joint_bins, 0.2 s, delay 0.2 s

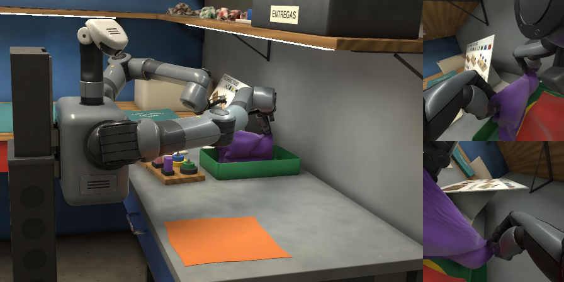R joints 94 7 -64 48 85 -38 -22, 707 254 123, 40 21 -89, 21 92 32, 0, tips 14 41 122, 23 46 123, 6 54 122, -14 43 56. L joints 98 87 -82 125 -124 95 -55, 541 253 124, 45 1 -89, -44 -87 -24, 0, tips 17 -36 123, 24 -50 125, 6 -45 123, -14 -43 56. Torso joints 458. Base. Camera -149 -1466 549, 34 91 -24, 94 -34 5

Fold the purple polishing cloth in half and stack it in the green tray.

125 136 127 138 125 127 131 1 128 128 128 128 128 128 128 128 128 128 128 128 128 121 129 127 129 131 133 0 128 128 128 128 128 128 128 128 128 128 128 128 128 128 128 128
